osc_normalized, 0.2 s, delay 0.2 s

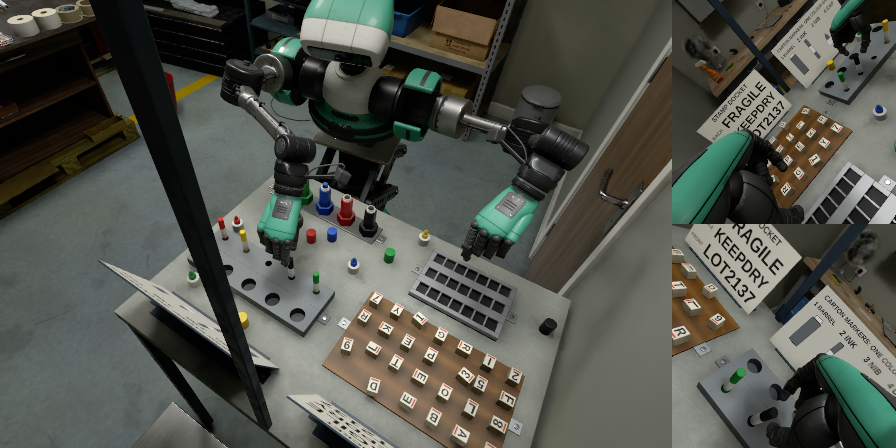R 659 111 973, 0 0 -100, 99 17 0, 16, tips 15 25 124, 15 68 126, 6 44 74, -10 40 66, -22 39 59. L 545 460 1063, 0 0 -100, -91 41 0, 26, tips 15 -18 125, 15 -76 125, 7 -43 74, -10 -40 66, -21 -40 59. Base. Camera 1084 399 1639, -61 -26 -75, -43 90 3

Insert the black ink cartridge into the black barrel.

[0.002, 0.003, -0.040, 0.000, 0.000, 0.000, 0.92, 0.001, 0.019, 0.000, 0.001, -0.038, 0.001, 0.000, 0.000, 0.000, 0.000, 0.000, 0.000, 0.000, 0.000, 0.000, 0.000, 0.000, 0.000, 0.000, 0.000, 0.000, 0.45, 0.000, 0.000, 0.000, 0.000, 0.000, 0.000, 0.000, 0.000, 0.000, 0.000, 0.000, 0.000, 0.000, 0.000, 0.000, 0.000, 0.000, 0.000]
